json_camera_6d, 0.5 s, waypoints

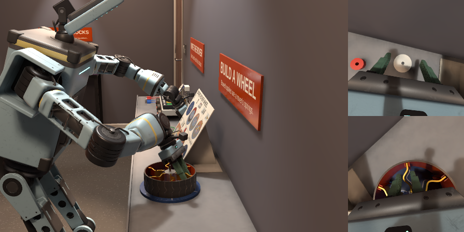R 40 214 1367, 48 88 4, -40 26 -88, 25. L 112 40 2052, 61 75 24, 8 24 -97, 78. Camera 630, 0 -96 -27
{"right": {"position": [0.040, 0.214, 1.367], "rotation": [0.782, -0.407, -0.472, -0.399, 0.256, -0.881], "gripper": 0.025}, "left": {"position": [0.112, 0.040, 2.052], "rotation": [0.787, -0.610, -0.085, 0.084, 0.243, -0.966], "gripper": 0.078}}

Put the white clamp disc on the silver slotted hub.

{"right": {"position": [0.037, 0.177, 1.351], "rotation": [0.790, -0.425, -0.441, -0.356, 0.268, -0.895], "gripper": 0.028}, "left": {"position": [0.111, 0.059, 2.062], "rotation": [0.783, -0.616, -0.086, 0.092, 0.252, -0.963], "gripper": 0.070}}
